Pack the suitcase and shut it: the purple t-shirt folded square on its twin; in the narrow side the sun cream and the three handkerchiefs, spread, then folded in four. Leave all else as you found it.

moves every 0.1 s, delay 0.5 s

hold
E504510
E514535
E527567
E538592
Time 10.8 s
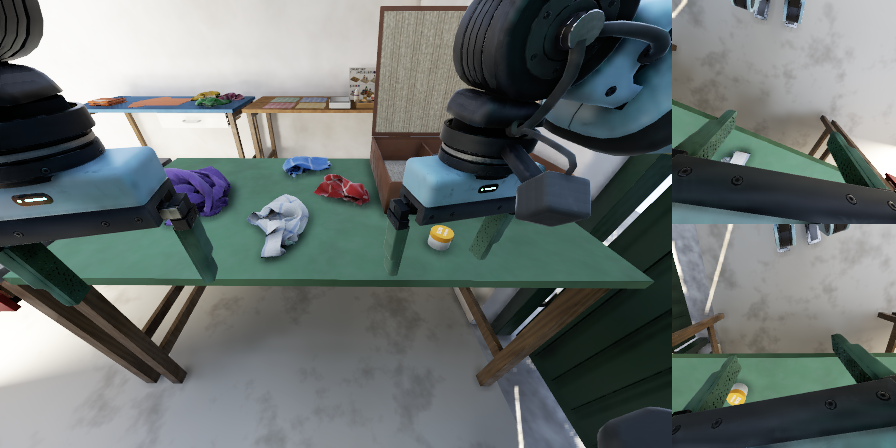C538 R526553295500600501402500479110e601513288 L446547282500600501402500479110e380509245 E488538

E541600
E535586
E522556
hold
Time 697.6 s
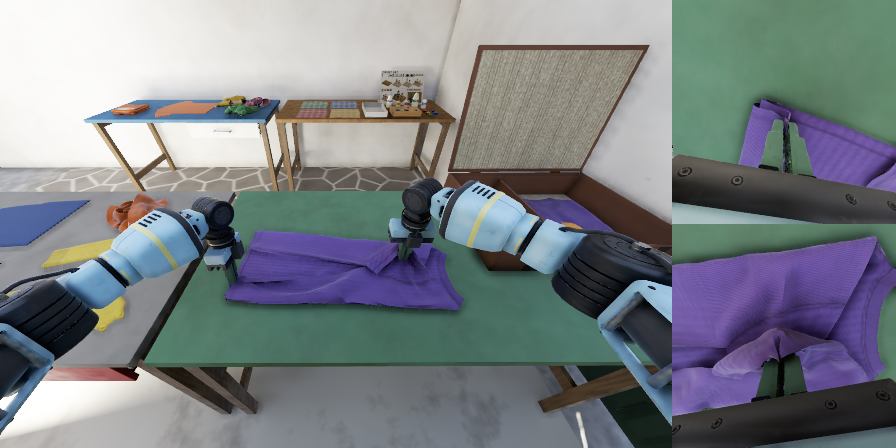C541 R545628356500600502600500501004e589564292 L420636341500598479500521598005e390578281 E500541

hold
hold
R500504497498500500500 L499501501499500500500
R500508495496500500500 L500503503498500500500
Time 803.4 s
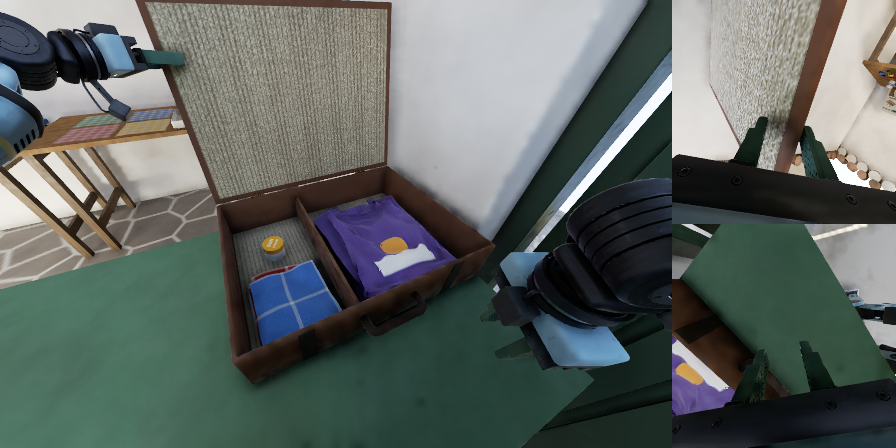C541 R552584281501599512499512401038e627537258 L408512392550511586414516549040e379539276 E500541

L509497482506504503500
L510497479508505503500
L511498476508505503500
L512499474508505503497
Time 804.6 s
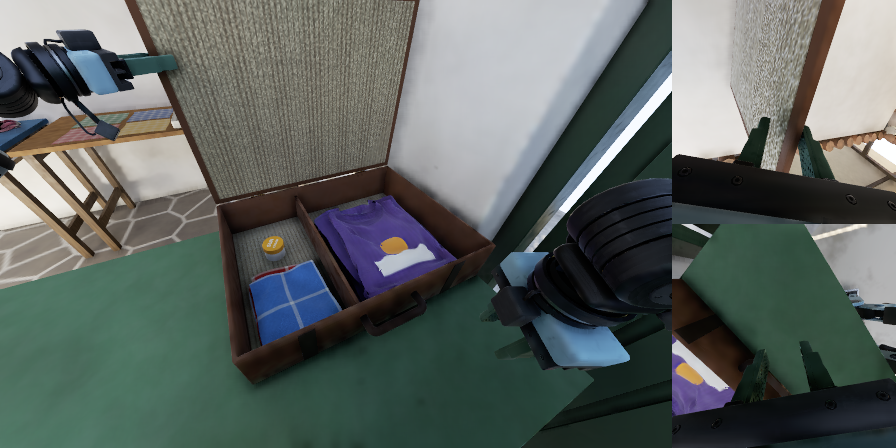C541 R552584281501599512499512401038e627537258 L418510370563497577423491563035e366549262 E500541

L511508475508505505500e493508486
L510510475508505506500e493508486
L510511475509505506500e494510486
L510511476509505506497e495510487
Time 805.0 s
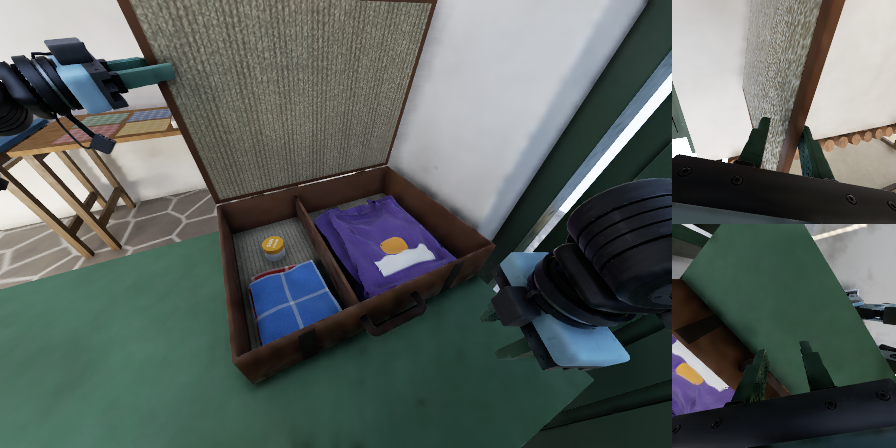C541 R552584281501599512499512401038e627537258 L423512360571492570430478568031e363554257 E500541

L510511477508505506500e496508488
L509512478507504506500e496508488
L509514478508504506500e496508487
L509515479508504506500e496507487
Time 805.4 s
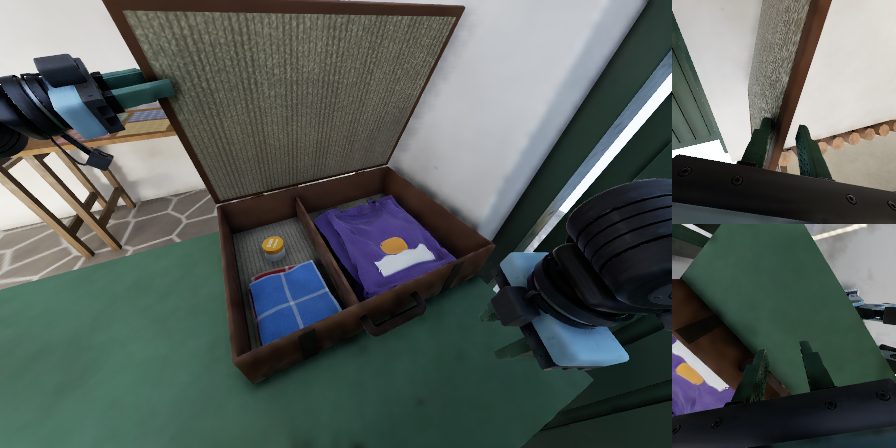C541 R552584281501599512499512401038e627537258 L427515350576490564437466570031e360558251 E500541

L509516478508504506500
L509518477508504506500
L510522476510503507497
L511526474511503509500
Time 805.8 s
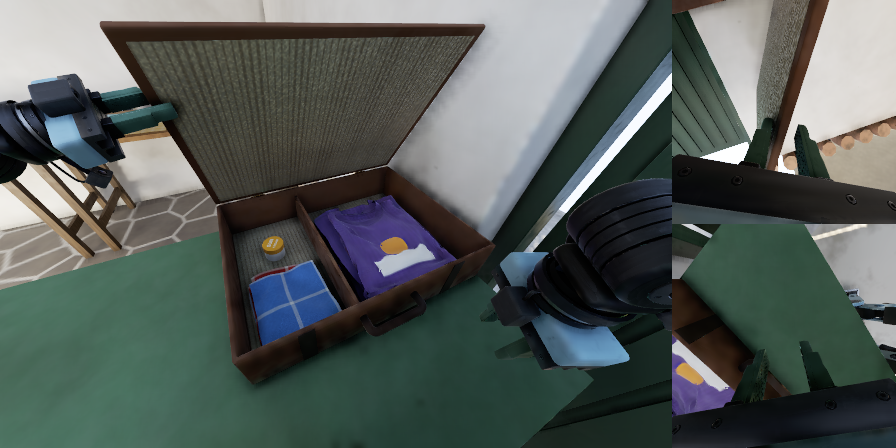C541 R552584281501599512499512401038e627537258 L432521338582491557447450568028e358562246 E500541

L511530473512503509500e496508479
L511533474512503509500
L510535475512502509500
L509536477513501509500
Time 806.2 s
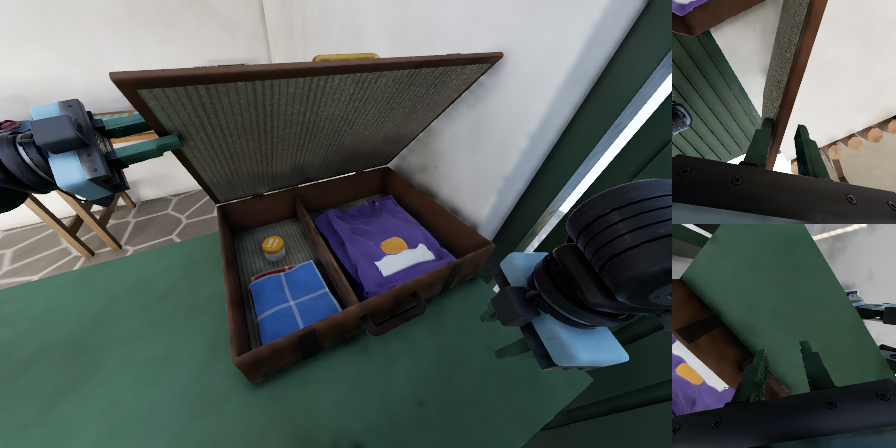C541 R552584281501599512499512401038e627537258 L436527330585492551455439565028e356565239 E500541

L508536480513501509500e503518480
L507536482512502508500e504518482
L505535485511501507500
L504533487510500505500
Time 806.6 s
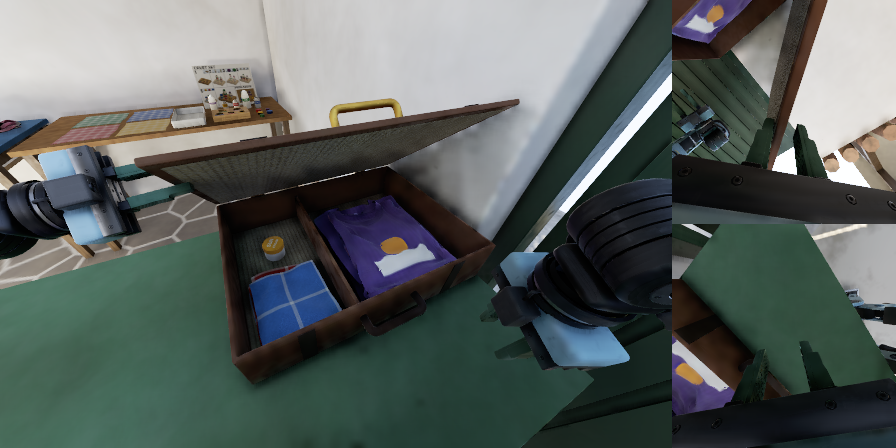C541 R552584281501599512499512401038e627537258 L442541317589496545469422554025e354569230 E500541

L503530490510500505500
L503529491510500505500
L502526493509500504500e512520486
L502524495507500503500e511516488
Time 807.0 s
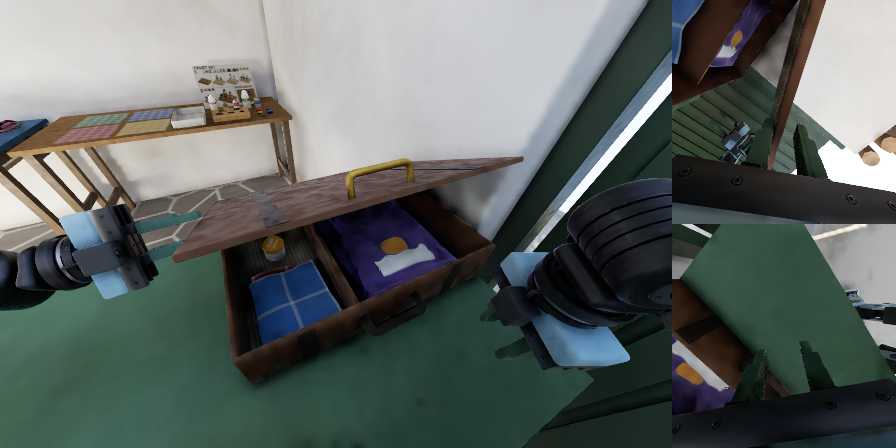C541 R552584281501599512499512401038e627537258 L446555308590499543480411540025e355577222 E500541

L501519496506500502500e509513491
L501514497505500502500e508512493
L500508499503500501500e505507496
L500502499e502502499
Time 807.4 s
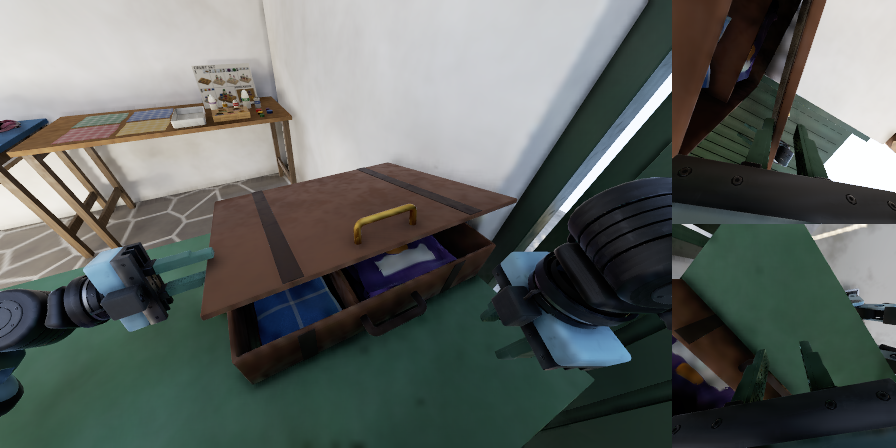C541 R552583281501599512499512401038e627537258 L448571302591501542490403524026e360587214 E500541

L500500500500500500500
hold
L500499500501500500500
L500503499502500501500
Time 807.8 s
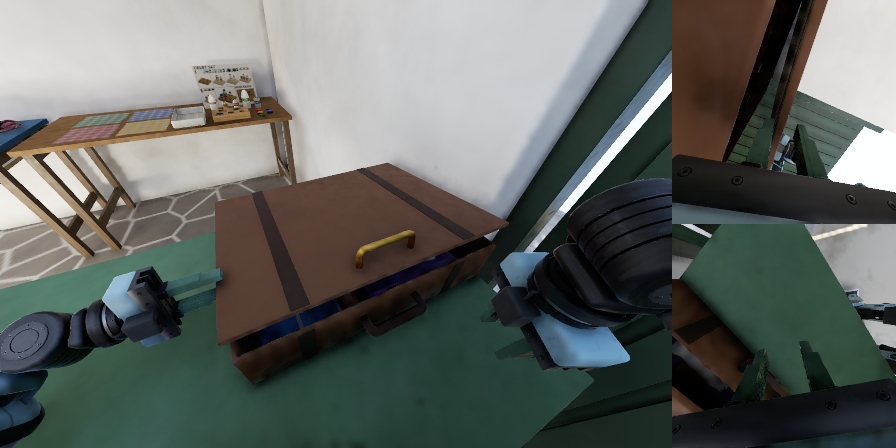C541 R552584281501599512499512401038e627537258 L449580301591500542494401514026e364594210 E500541

L500507498504500502500
L499509497505500502500
L498508497505500502500
L496506498
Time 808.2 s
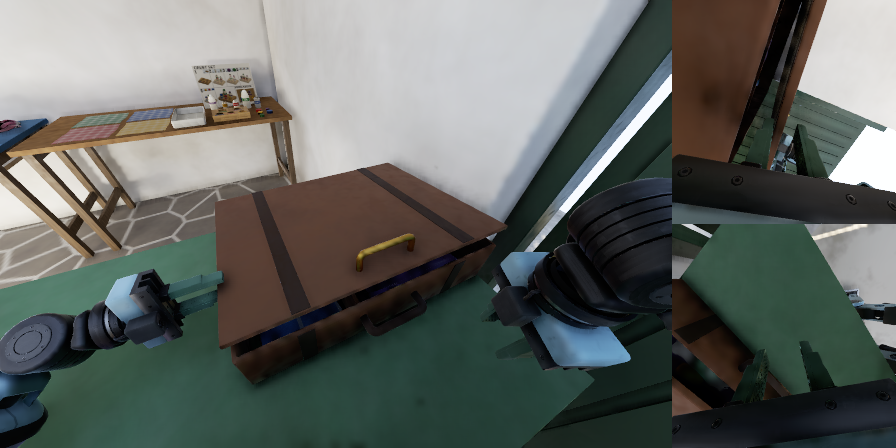C541 R552584281501599512499512401038e627537258 L449580301591500542494401513026e365594209 E500541

L495504498
L495503497
L495501497
L496500498
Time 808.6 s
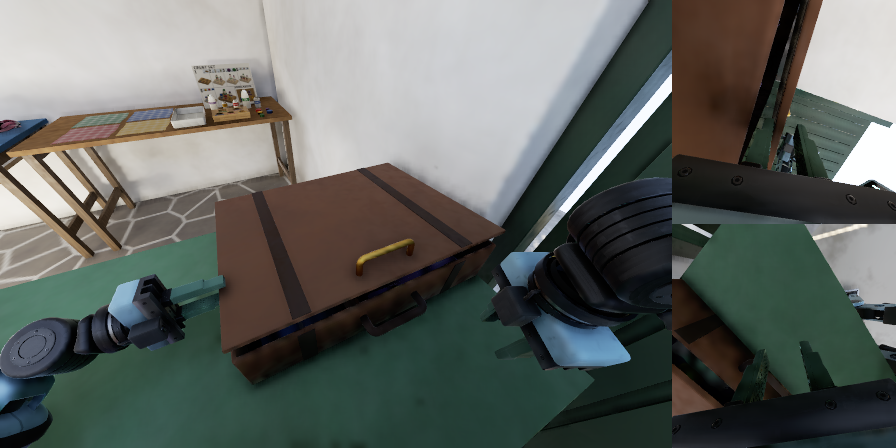C541 R552584281501599512499512401038e627537258 L449583300591500542497400507026e367597208 E500541

hold
hold
hold
L499499499
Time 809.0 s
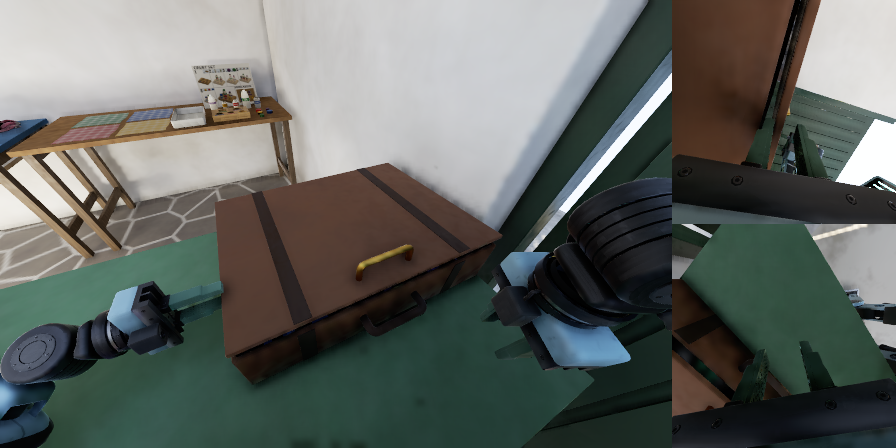C541 R552584281501599512499512401038e626537258 L448585299591501542498400505026e368598205 E500541

L497499499
L495499498
L492499497e505504493
L490500495e507506490
L490501494e506505490
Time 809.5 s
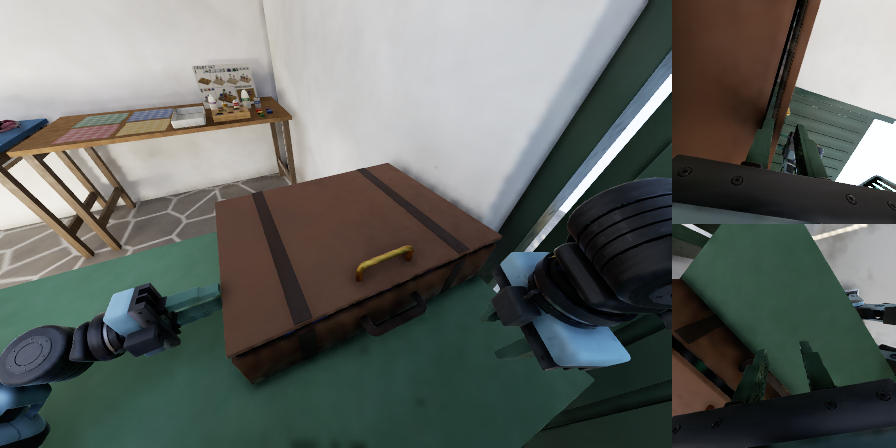C541 R552584281501599512499512401038e627537258 L447586299591501542498400505026e368598204 E500541

R500500500 L485500493
L480498491e507504485
L478497490e510507484
L480498491
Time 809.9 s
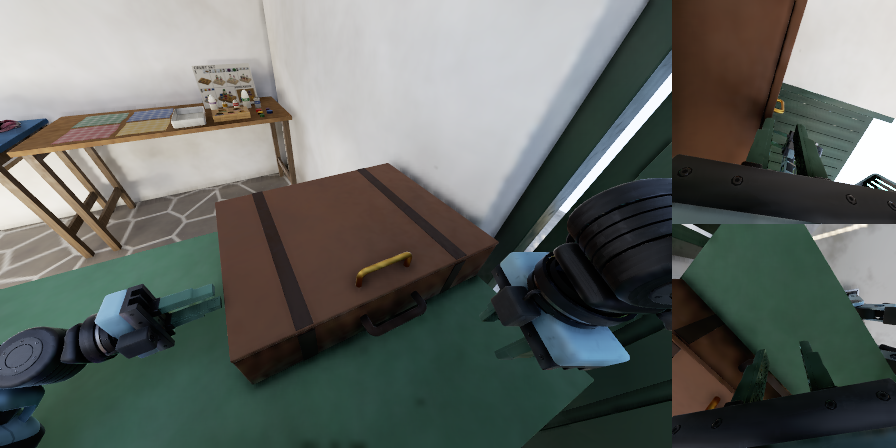C541 R552584281501599512499512401038e627537258 L444585298591500542498400505025e369599203 E500541

L488499495
L496499498
hold
hold
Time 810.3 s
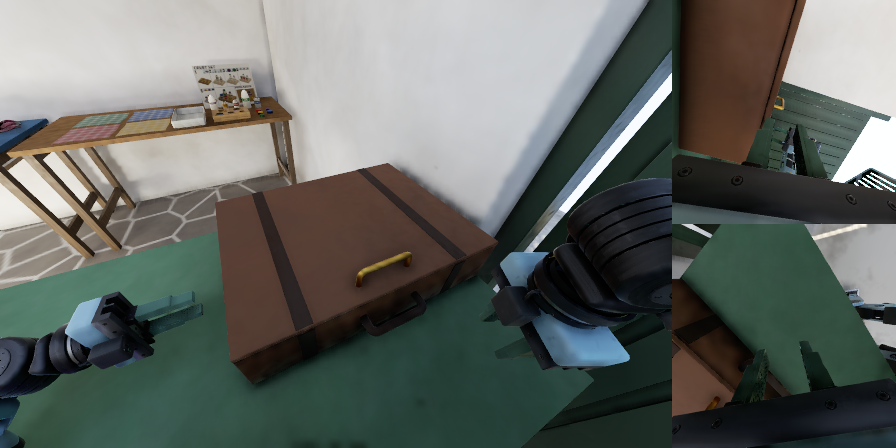C541 R552584281501599512499512401038e627537258 L437585294591500542498400505025e371601197 E500541

R500500500500500500512 L495498494498500505513
R500500500500500500521 L489495488495500511527
L485492482494500514500
R500500500500500500515 L483491478494500513519
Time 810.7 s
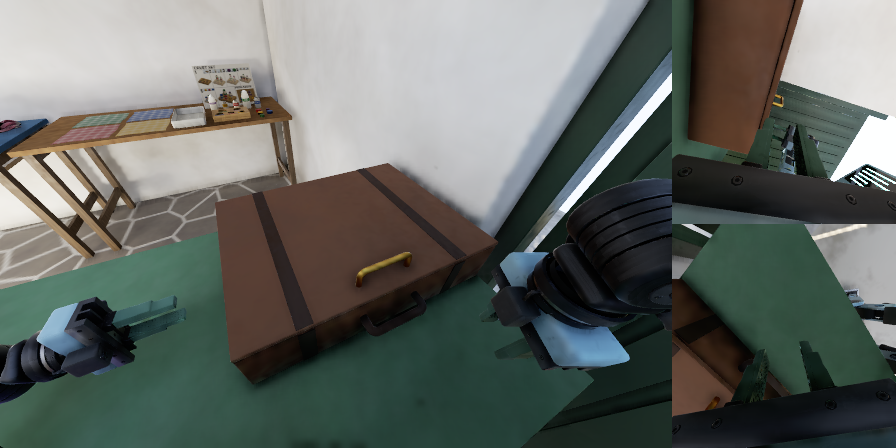C541 R552584281501599512499512401038e627537258 L432584292591500542498400505025e373601194 E500541

L482491477494500513500
R500500500500500500510 L482491479494500513515
L485492482494500513500
L489494486494500512500
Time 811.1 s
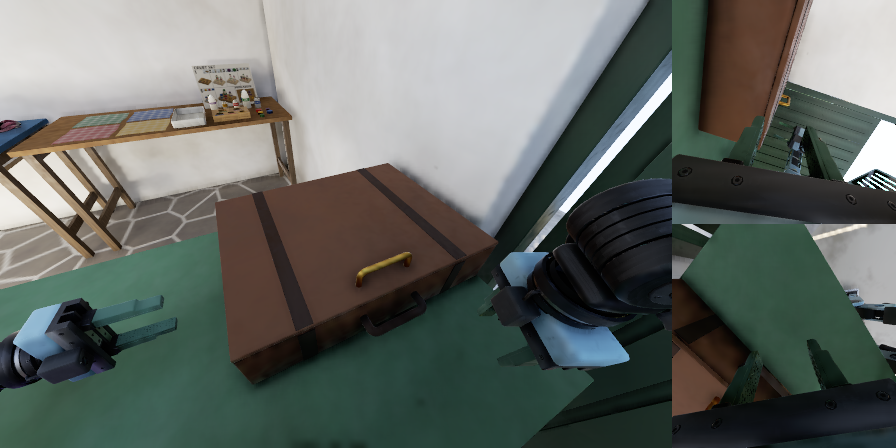C541 R552584281501599512499512401055e627537258 L430583290590509542506401509047e369596191 E500541

L494497493496501507500
L498499498e496493500
L500500500500500500500
L500500500
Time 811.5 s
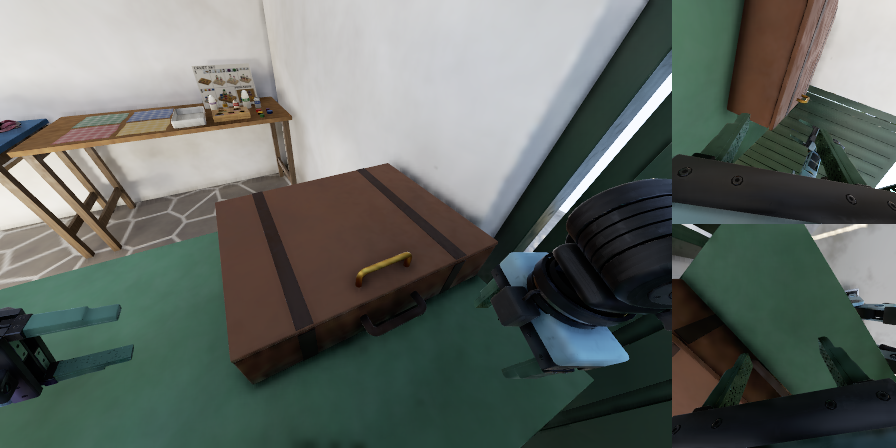C541 R552584281501599512499512401080e627537258 L421579279585533540528406519081e365586184 E500541

hold
hold
hold
hold
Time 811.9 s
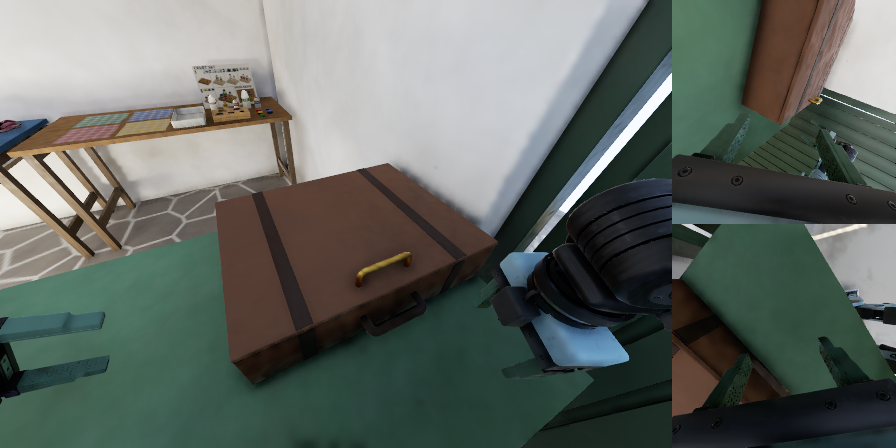C541 R552584281501599512499512401080e627537258 L419578276582542538536410523081e362581183 E500541

hold
hold
hold
hold
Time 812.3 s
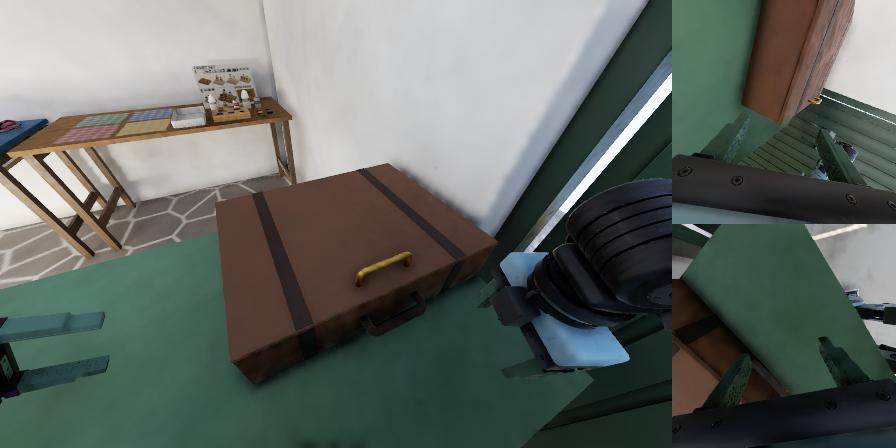C541 R552584281501599512499512401080e627537258 L419578276582542538536410523081e362581183 E500541

hold
hold
hold
hold
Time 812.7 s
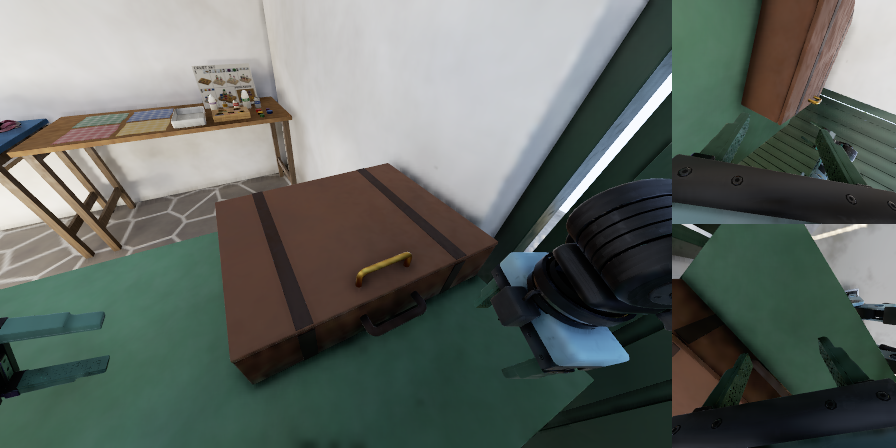C541 R552584281501599512499512401080e627537258 L419578276582542538536409523081e362581183 E500541

done
